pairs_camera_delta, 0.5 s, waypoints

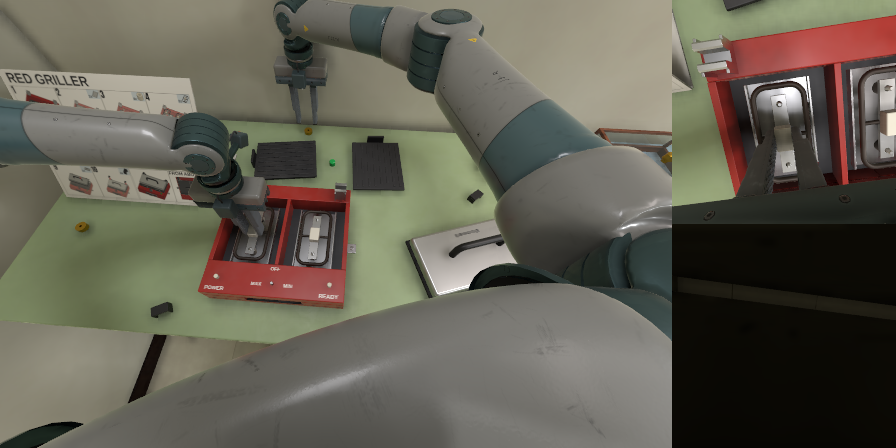R -88 -321 785, 0 49 87, 100 8 -5, 38. L -194 10 605, 1 48 88, 100 6 -4, 21. Base. Camera 589, 0 -48 -87

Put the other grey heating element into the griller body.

R: position x=+0 y=+0 z=+0 | L: position x=+1 y=+1 z=+2 grip=-10 | base forward=+0 left=+0 turn_left=+0.0
